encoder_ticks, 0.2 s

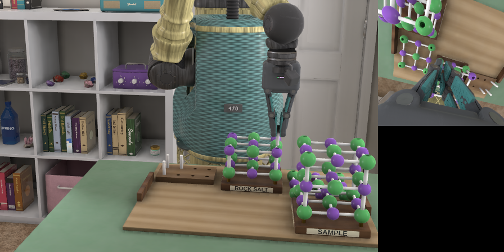R joints 151 -9 24 93 -5 -57 35, 724 65 172, 0 0 -100, -12 -99 0, 7. Torso joints 456. Camera 1872 -121 490, -96 -1 -27, -2 100 1
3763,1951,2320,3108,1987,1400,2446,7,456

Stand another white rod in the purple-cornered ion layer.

3759,1949,2319,3112,1987,1409,2446,0,456
